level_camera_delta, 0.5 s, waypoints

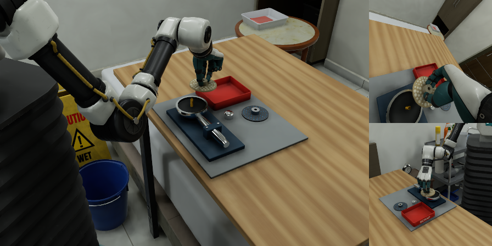R 49 570 992, -1 100 0, 40 0 91, 18, tips 15 29 124, 24 62 125, 6 62 125, -10 40 60, -21 39 54. Base. Camera 696, -1 60 80, 100 2 0

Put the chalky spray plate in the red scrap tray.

R569536581500500500484t501518494i499492498m500492497r500501496l500501498 B500500500
